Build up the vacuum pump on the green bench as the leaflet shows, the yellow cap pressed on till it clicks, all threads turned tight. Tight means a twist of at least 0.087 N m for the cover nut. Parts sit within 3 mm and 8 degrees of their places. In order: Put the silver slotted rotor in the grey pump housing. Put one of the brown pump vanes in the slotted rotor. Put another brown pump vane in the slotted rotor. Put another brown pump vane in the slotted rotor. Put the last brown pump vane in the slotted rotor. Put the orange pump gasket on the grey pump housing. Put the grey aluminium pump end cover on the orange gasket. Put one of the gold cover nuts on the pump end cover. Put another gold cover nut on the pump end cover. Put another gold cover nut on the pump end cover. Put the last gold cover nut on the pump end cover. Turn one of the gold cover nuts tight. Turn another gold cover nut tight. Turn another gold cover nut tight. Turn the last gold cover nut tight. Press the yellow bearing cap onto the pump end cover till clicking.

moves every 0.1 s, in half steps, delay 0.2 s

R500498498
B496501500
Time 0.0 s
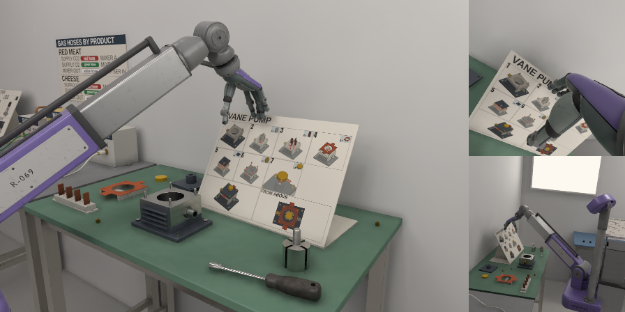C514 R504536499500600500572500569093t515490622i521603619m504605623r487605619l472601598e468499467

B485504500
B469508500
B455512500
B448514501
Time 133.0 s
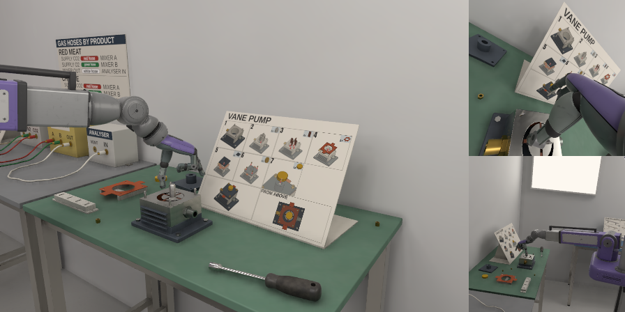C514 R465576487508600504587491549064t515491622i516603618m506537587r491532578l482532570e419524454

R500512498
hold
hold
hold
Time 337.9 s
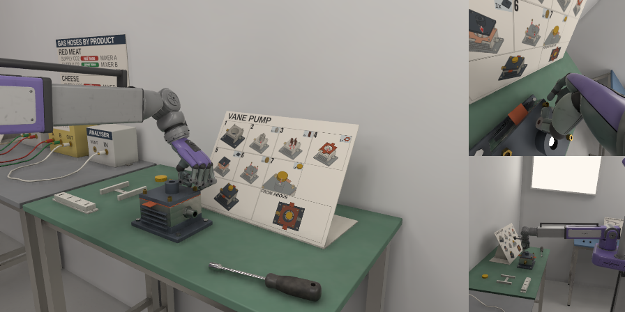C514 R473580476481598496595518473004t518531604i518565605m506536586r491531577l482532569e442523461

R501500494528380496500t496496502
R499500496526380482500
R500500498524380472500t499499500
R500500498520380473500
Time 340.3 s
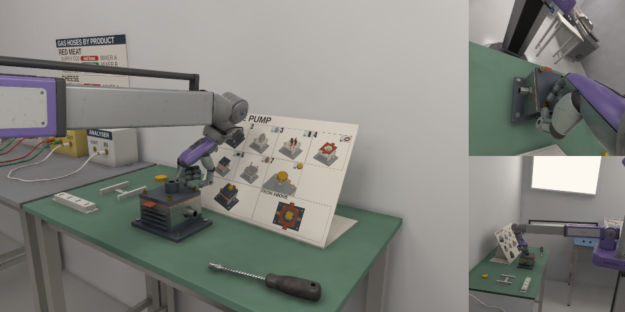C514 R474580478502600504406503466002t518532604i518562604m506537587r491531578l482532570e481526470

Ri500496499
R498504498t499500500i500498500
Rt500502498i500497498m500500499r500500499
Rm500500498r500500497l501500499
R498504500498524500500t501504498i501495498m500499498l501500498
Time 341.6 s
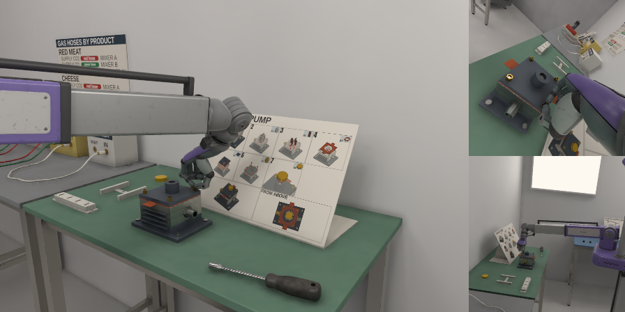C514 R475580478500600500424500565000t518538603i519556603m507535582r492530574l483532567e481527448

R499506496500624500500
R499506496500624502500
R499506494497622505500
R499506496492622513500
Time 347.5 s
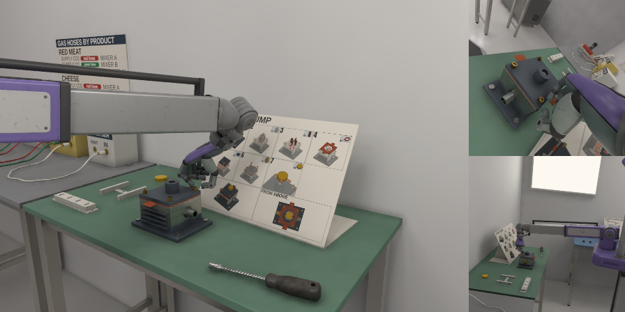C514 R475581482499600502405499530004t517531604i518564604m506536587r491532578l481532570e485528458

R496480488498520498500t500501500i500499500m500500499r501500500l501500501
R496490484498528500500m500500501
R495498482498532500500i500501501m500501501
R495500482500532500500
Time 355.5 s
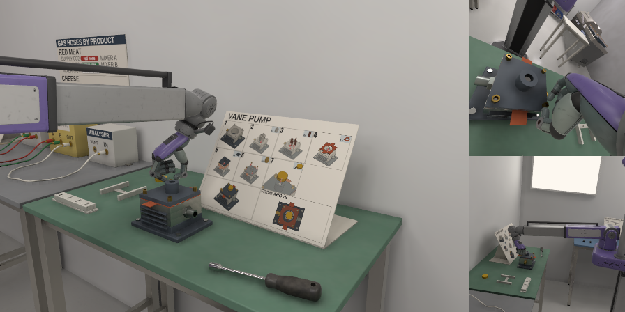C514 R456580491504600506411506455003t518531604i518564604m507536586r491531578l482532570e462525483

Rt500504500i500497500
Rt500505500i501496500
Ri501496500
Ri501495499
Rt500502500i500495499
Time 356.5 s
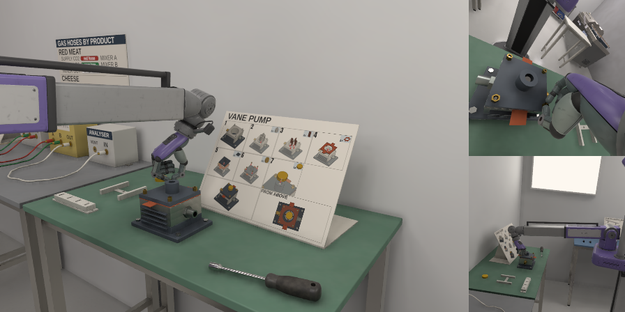C514 R456580491504600505411506454000t517537604i519557604m507536586r491531578l482532570e462525484

R502498498498526502500t501512494m500498496r500499496l501499496
R504500499493572509500t501512493i502489493m500499496r500499496l501500497
R504500497491612509500t501513492m500499496r500499496
R506500497493630507500i501488492r500499496l501500498
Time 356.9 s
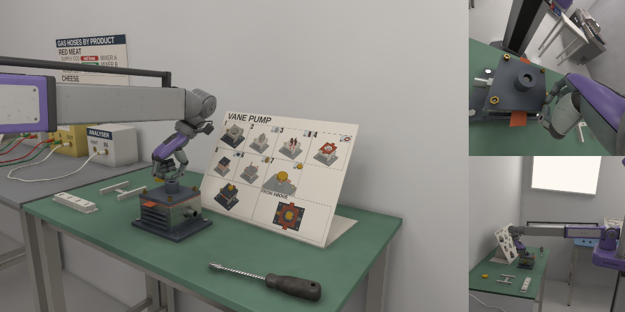C514 R456579491504600504407505463000t518538604i520556603m507533581r492530573l483531565e463525483

R503500495496632501500t501514491i502487491m500500497
R503500495493634495500
R503500495493634493500t501515490m500500497r500500497l501500499
R503500495497634492500t502516489i503486490
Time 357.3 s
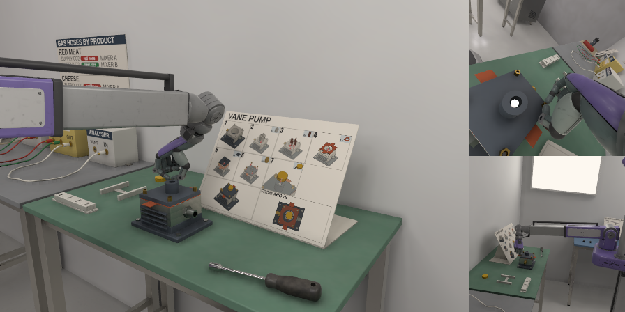C514 R456580491501600497410503544000t518538604i520556603m507533577r492529570l483531562e467526467

R501502494501632490500
R501502494503634490500t502517488i503485489m500500499r500500497l501501499
R501502494505630491500
R499502492509626493500
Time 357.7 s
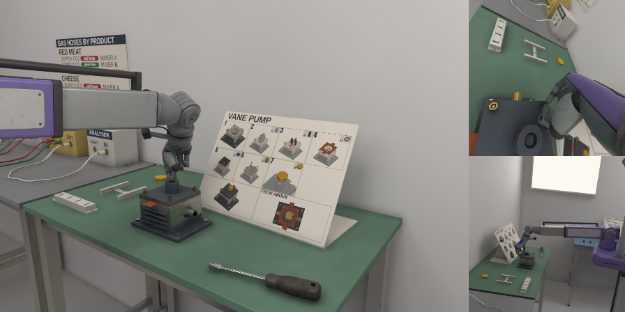C514 R457579490501600492476508597000t518538604i520556603m507533575r492529569l483530561e453524450

R497502492511622494500
R497502494512620496500t502518487i503484488m500500498r499500497
R497502494508620497500
R495502495504624497500t502519486i503483487
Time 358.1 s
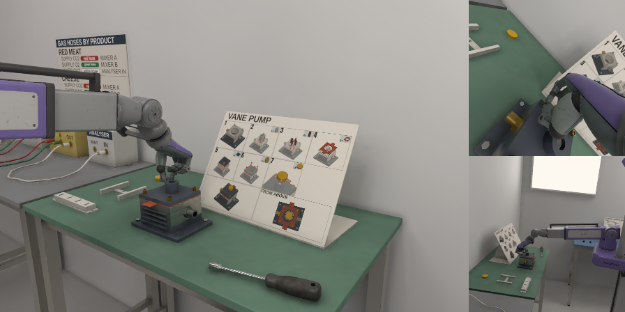C514 R457579490499600496556504583000t518538604i520556603m507533575r492529567l483531559e433525445

R495502497502630498500i504483487l500499500
R495502497500634498500t503520485i504482486m500500499r500500497
R496502499500634498500
R498502498498636498500t503521483i504482485m500499499l501500500
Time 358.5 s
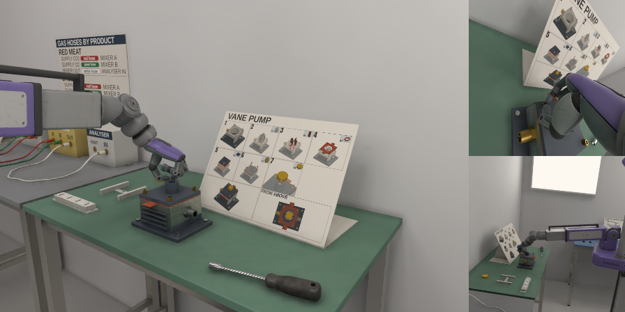C514 R456579489498600500599502516000t518538604i519556603m507533573r492529566l483531559e420525456

R498502500498634498500
R498502500498634500500t503522482i505481484m500500498l501501499
R498502500500632500500
R498502500508634501500
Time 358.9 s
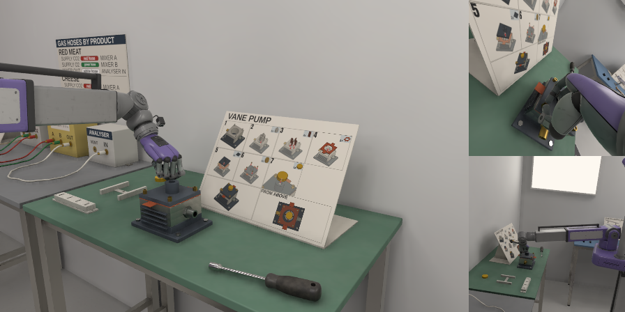C514 R455579490500600501576501434000t518538604i520556603m507532572r492529565l483530558e421526478

R500502500512622500500
R500502498510582501500
hold
hold
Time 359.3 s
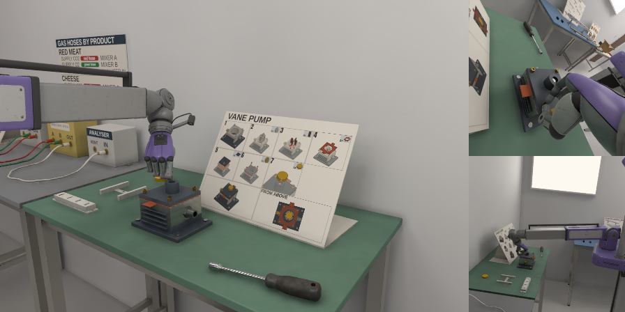C514 R455579490503600506503506400000t518538604i519556603m507533570r492529564l483531557e436525492

hold
Rt502517488i503486490
R502502498500498500500t500505497i501496498
Rt500499500i500501500r500499500l500500501
R502502498500490500500r500500501l500500501
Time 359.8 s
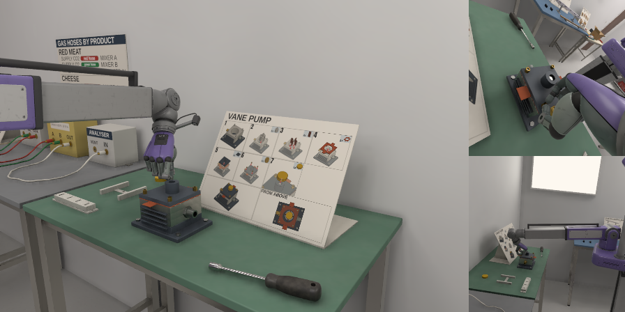C514 R455579490503600507496507400000t518538604i519556603m507533570r492529564l483531557e440525492

R501502496492450503500t500498500r500501500l501500500
R501502496486404504500i499502501r500501500l500500499
R501502496488376502500t500496501i499504502r500500499
R501500494494368499500t499492502i498509503m500500503r500500503l500500502
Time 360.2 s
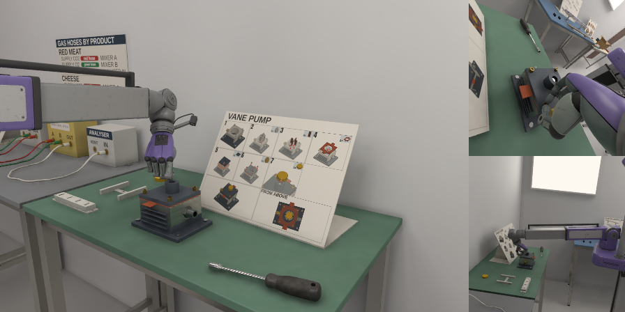C514 R455580490501600504515504401000t518536604i519556603m507533570r492529565l483531557e437525492

R501498494498368498500t500493501i499509502m500501510l500500508
R503496493500366498500t499498499i499506501m500501507r499501510l500501510
R503496495502364498500i500501500m499502510l500500505
R503496495502366498500t500502499i500498500m499502505r499501507l501500505
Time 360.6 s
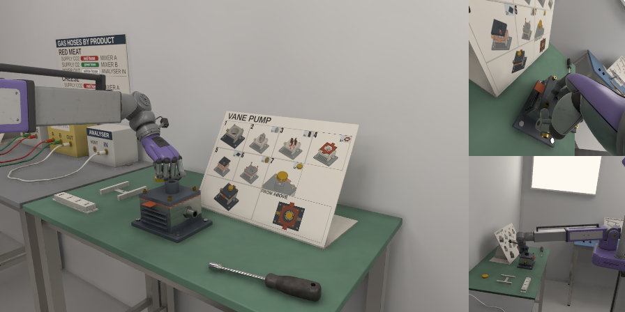C514 R456580490499600500584501446005t518529605i518565605m507533576r492529568l482531561e423527481

R503498495502366500500i500498499m499503505l500500505
R502498498502368500500t500501500m500501503r500501503l500501505
R504496497502372500500m500501504l500501502
R504494499500376500500l500501502
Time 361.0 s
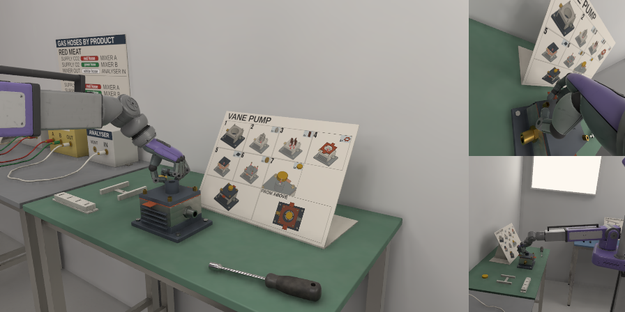C514 R456580489498600498595502530004t518531604i518565605m506536583r491530577l482531568e419526459

R506494499496378501500
R504494501494378503500
R505494503495376505500
R503496504497372507500
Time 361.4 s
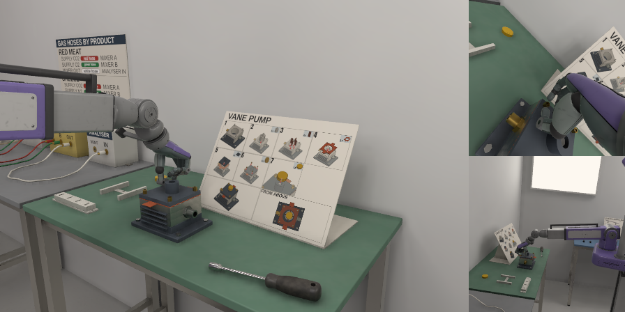C514 R456580490501600494544505590003t517532604i518564605m506536586r491531578l482532570e431525445

R500496502499368510500
R500496502499368510500
R502496500504368512500
R500498500508366511500
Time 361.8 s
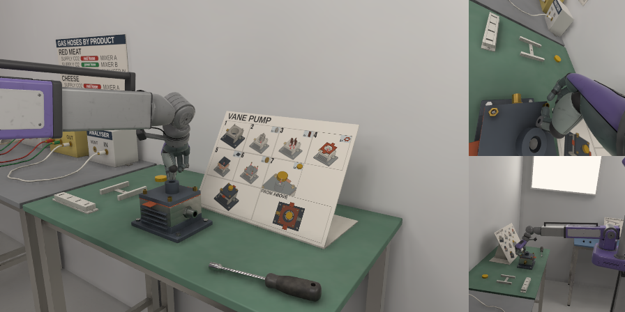C514 R456580490503600492473508596002t518533604i518564605m506536586r491531578l482532570e450525449

R498498500508366511500
R496498501505366507500
R496496499504366501500
R495496497507368493500
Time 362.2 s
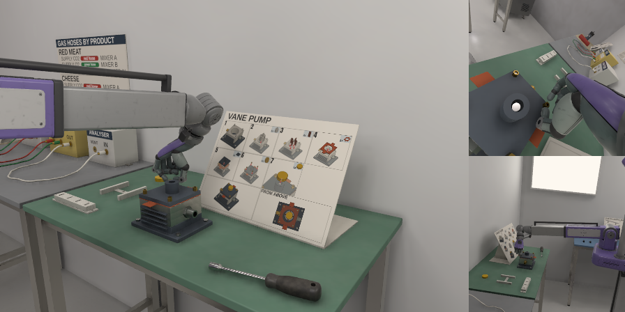C514 R456580491502600499405502531003t517532604i518564605m506536586r491531578l482532570e466526464

R495496497507396491500
R497496496503444495500
hold
hold
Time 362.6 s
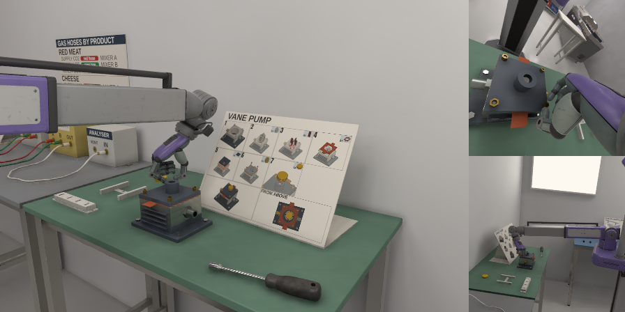C514 R456580491504600506410506458003t517532604i518564605m506536586r491531578l482532570e463526482

hold
Rt500501500i500498500
R500496498t500504500i500496500
hold
Rt500504500i501495499
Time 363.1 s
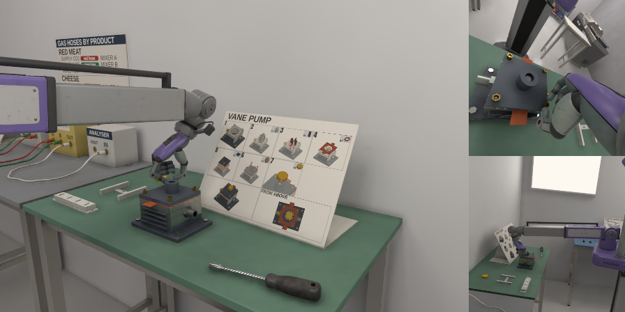C514 R456580491504600505411506455003t517532604i518564605m506536586r491531578l482532570e462526484

Ri501495499
Rt500502500i501495499
Rt500502500i500498500
Rt501502498i501496498r500500499
R500498498500510500500m500499498r500500497l501500499
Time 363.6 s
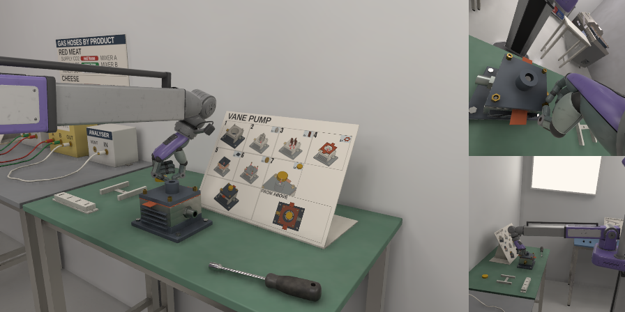C514 R456580491504600505411506455000t517537604i519558604m506536586r491531578l482532570e462525484

R502500498495552505500t501503498i501495497m500499497r500499497l501500498
R504500499491598509500r500499496l501500498
R506500497493626509500t500504498m500499498
R506500497496632503500l501500499
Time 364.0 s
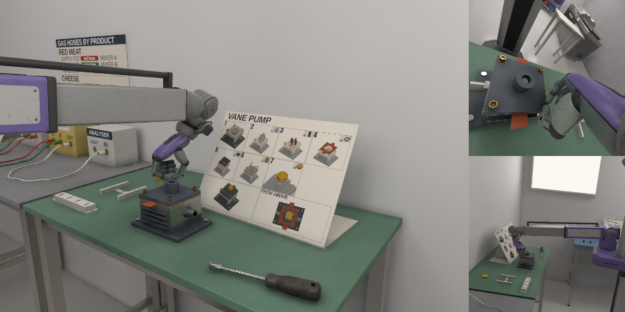C514 R456580491503600502404504473000t518537603i520556603m506535584r492531576l482532568e464525482

R503500495495632497500
R503500495493636493500m500500499
R501500494495634493500
R501502494499634492500
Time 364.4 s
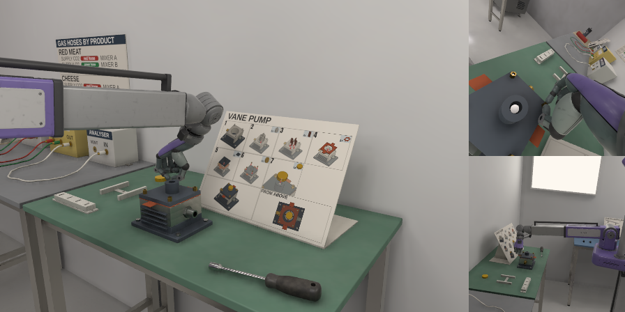C514 R457580491502600496417504555000t518538604i520556603m506535583r492530575l482532567e466526464

R501502494503632490500
R499502492505634489500
R499502492507628491500
R497502492509622495500
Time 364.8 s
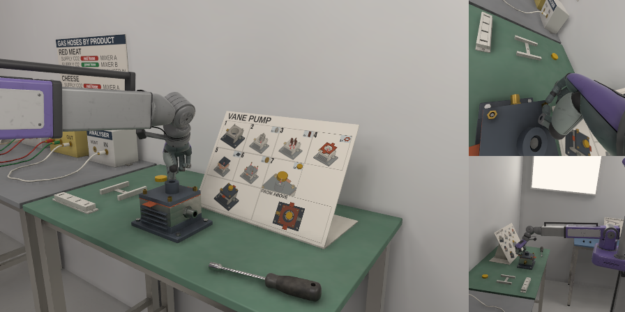C514 R457580490501600492489508599000t518538604i520556603m506535582r492530575l483531567e450525449

R497502494511620494500
R497502494510620497500
R495502497506624497500t501504497i501495498m500500499r500500498l500500499
R495502497502628498500
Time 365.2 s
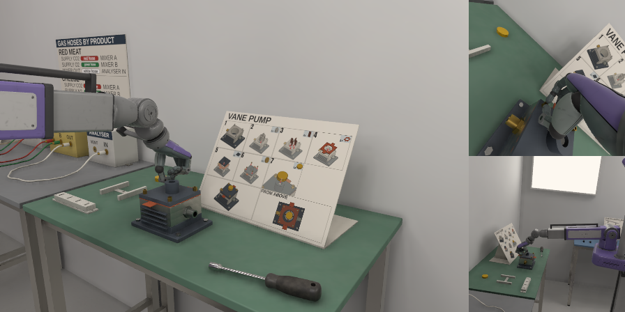C514 R457580489499600497565503576000t518538603i520556603m506535582r492530575l483531567e431525445

R496502499499632496500t501506497i501494498m500499498r500500497l501500499
R496502499497634496500t500506496i500493497
R498502500498634498500
R498502500498634498500t500508495i501492496m500500499r500499498l501500499
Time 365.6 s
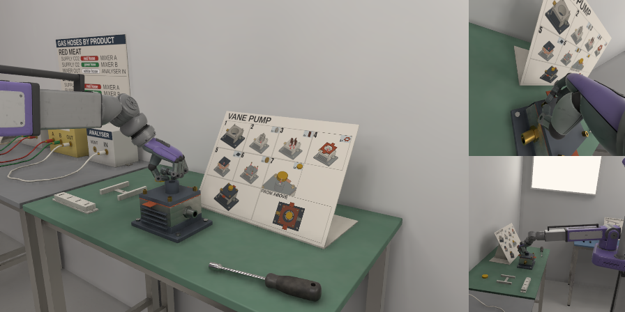C514 R456580489499600501600501503000t518538604i520556603m506534581r492530573l482531565e419526459

R498502500498632500500
R498502502498634500500t501510494i502491495m500500498r500499497
R500502502504632501500
R500502502512632500500t501511493i502490494l501500499
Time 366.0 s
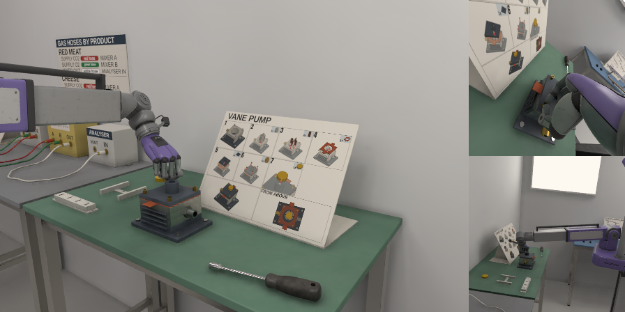C514 R455580490500600502566501425000t518538604i519556603m506534580r492530572l483531564e422526481

R502502500512600500500
R502502500506552501500t501512492i502489493m500499499r500500497
hold
R502502498t501514491i502488493m500499498l501500500
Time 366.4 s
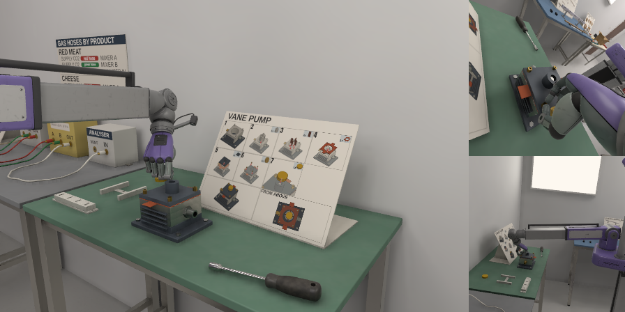C514 R455580490504600507498507400000t518538604i520556603m506534578r492529570l483531563e438525492

hold
Rt501510494i502492495m500500499
Rt500502499i500498499m500500501r500500499l500500501
R504502497500498500500t500499500i500501500r500500501l500500501
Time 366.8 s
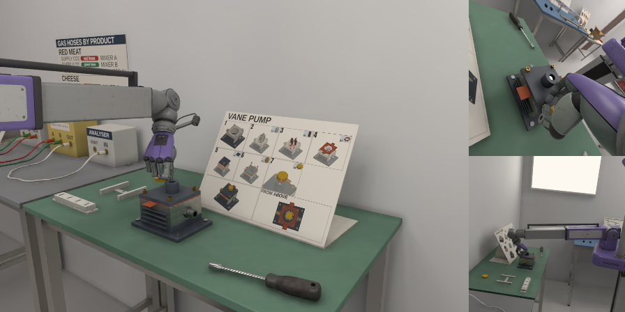C514 R455580490503600507495507400000t518538604i520556603m507533577r492529569l483531562e439525492

R504502497500496500500r500500501
R502502498498482500500t500498500i499502500r499500500
R501502496490440503500i499502501r500500499
R501500496486398504500t500495501i498505502
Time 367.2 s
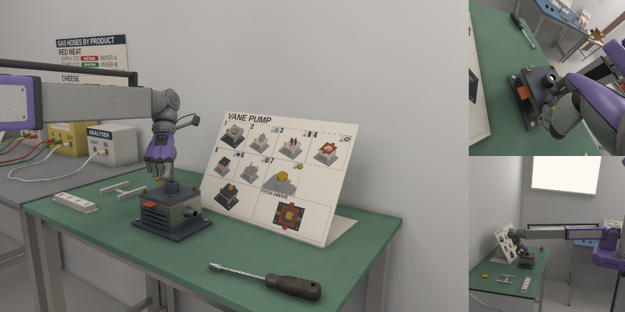C514 R455580490503600507497507400000t518537604i520556602m506533577r492529570l482531563e439525492

R501498496488374502500t500494501i498508503m500501503r500501503l500501502
R501498494496368499500t500495500i498509502m500502506
R501498494500368498500t500499500i499505501m500502507r499502504l500500502
R503496493502364498500i500501500m500502506r499501503l500501502
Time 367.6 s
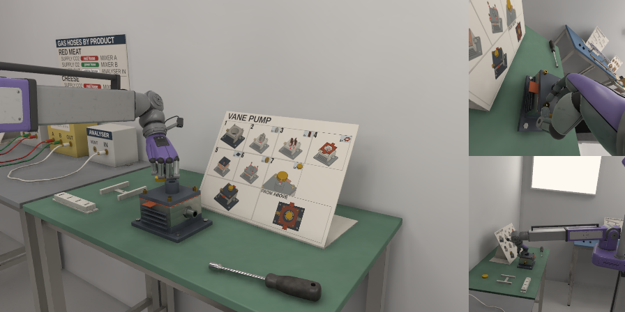C514 R455580490499600501548501413000t518533605i518561604m507533578r492530571l482531563e429527489

R503496495502366498500i500498500r499501503l500501502
R503496495502366498500l500501502
R503498495502366498500r500500502l500501503
R504496497502368500500r500500502l500500504
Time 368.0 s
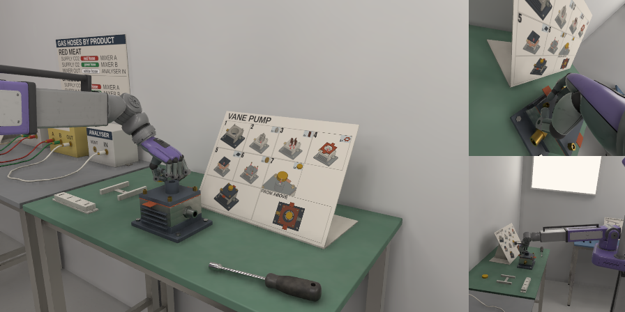C514 R456580490498600499600502491004t518531604i518565605m507535586r491531576l482532566e419526469

R504496497500372500500l500500502
R504494499498376500500l500500502
R504494501496380501500
R504494501494378503500
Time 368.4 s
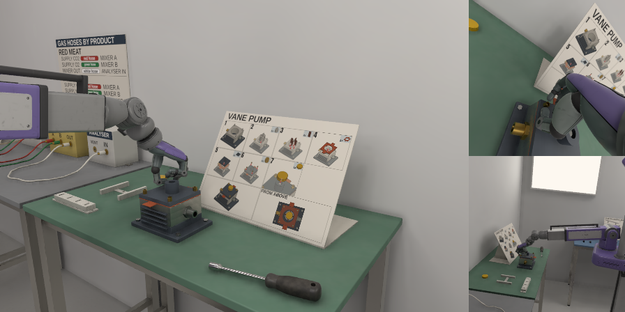C514 R456581490499600497572503569003t518532605i518564605m507536586r491531578l482532569e425526449

R504494501495374505500l500500501
R502496502497370508500
R501496504499368510500
R502496502502366512500t499499500
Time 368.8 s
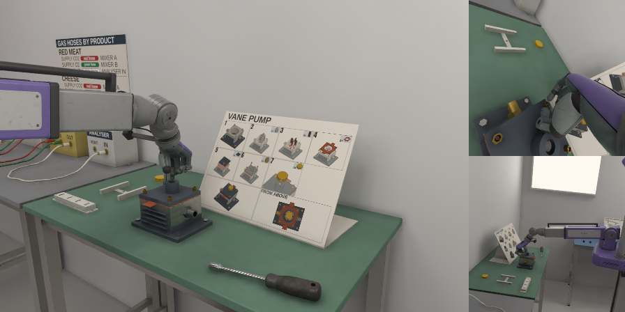C514 R457580490502600492501508600003t518532604i518564605m507536586r491531578l482532570e441525446

R502496500504366512500
R500498500508366511500
R496498501507366509500
R496498499505368507500
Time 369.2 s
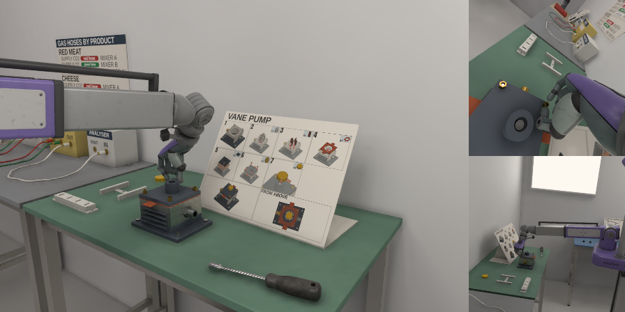C514 R457580491503600495424505565003t518532604i518564605m507536586r491531578l482532570e461525457

R496496499506368499500
R497496496507368493500
R495496497507406493500
R497496496501452496500
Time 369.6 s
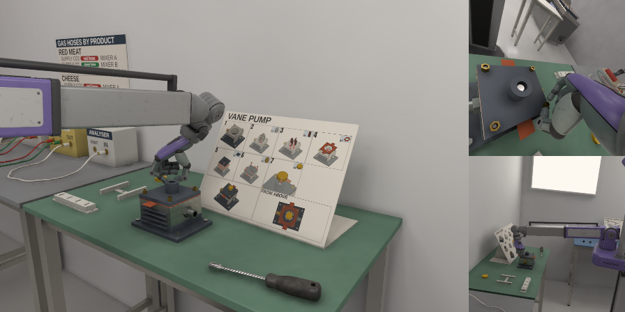C514 R456580491502600503401503484003t518532604i518564605m507536586r491531578l482532570e467527476

R500496498
hold
hold
Rt500503500i501497499
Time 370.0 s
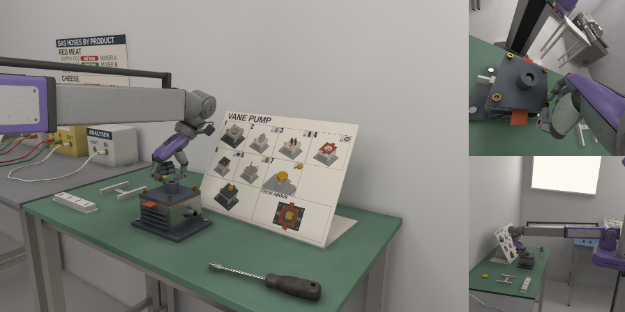C514 R456580491504600505411506455003t518532604i518564605m507536586r491531578l482532570e463526483

Rt500505500i501495499
Ri501495499
Ri501495499
Ri501495499
Rt500501500i500499500
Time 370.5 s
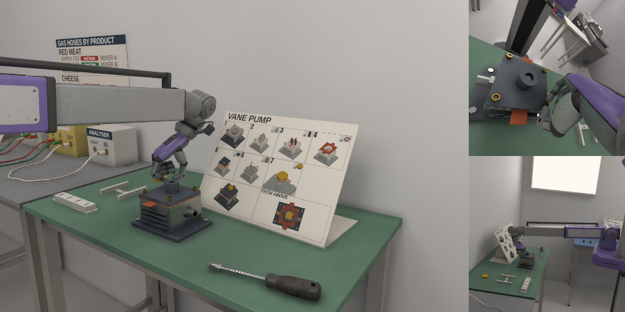C514 R456580491504600505411506455000t518535604i519560604m507536586r491531578l482532570e462526484

Rt501504496i501494496r500500498l501500500
Rt501512491i502487490m500499496r500499496l501499497
Rt502515489i504484487m500498496l502499496
Rt501513492i502488492m500498496r500499496
R502498498500516502500t501516490i502485490m500498496r500499496l502500496
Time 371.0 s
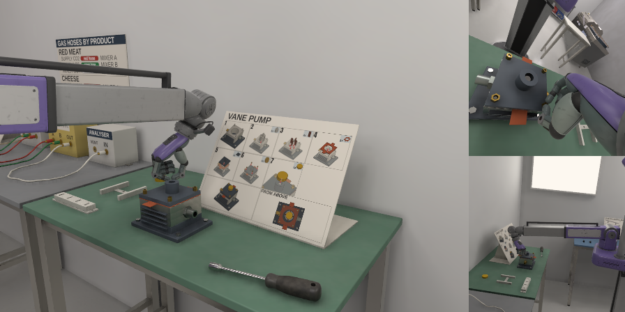C514 R456580491504600505411506455000t518537603i520556602m507535584r491531576l482532568e462526484

R502500498495562507500i503485490m500498496r500499496l501499496
R504500499491604509500t502517489i503484489m500499496r500499496
R506502497493628507500t502517488i503484488m500499496r500499496l500500497
R504502497496632501500t502518488i503483487r500499496
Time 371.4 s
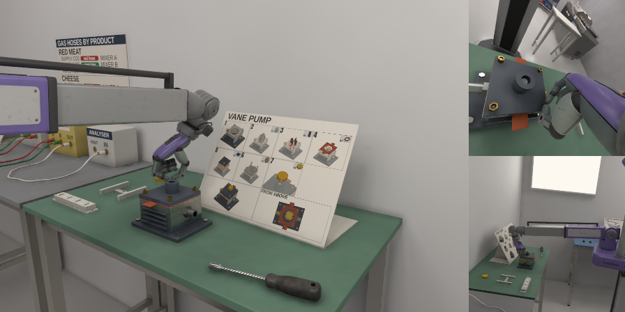C514 R456580491503600502403503477000t518538604i520556603m507533579r491530572l483531563e465526481

R503502495493634495500t502518487i504483486m500500497r500499496l501501498
R503502495493634493500t503519487i504482486m500500497r500500496l501500498
R503502495495634493500
R501502496501634492500t503520485i505481485m500500497r500500497
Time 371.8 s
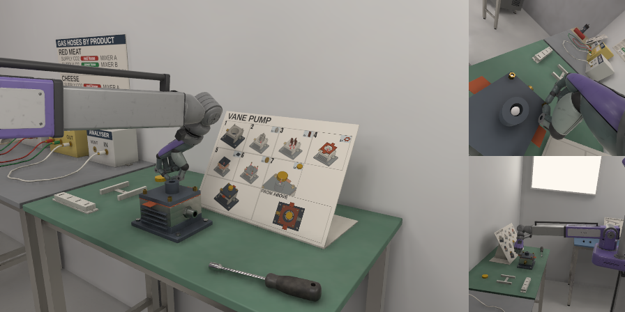C514 R457580491502600495419504559000t518538604i519556603m507532576r492529569l483531560e466526463

R501502494503634490500
R501502494505632491500t503521484i505481484m500500497r500500497l500500499
R499502494507628493500
R499502492511622494500
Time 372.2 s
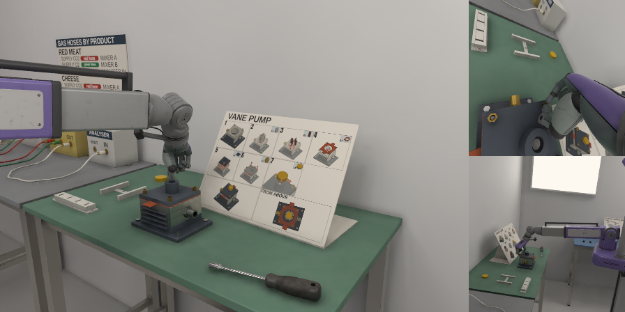C514 R457580490501600492494508599000t518538604i519556603m507532572r492529567l483531558e449525448

R497502494511620494500t502522483m500500499r500500497
R497502494510620497500
R497504496506626497500
R497504496502630498500
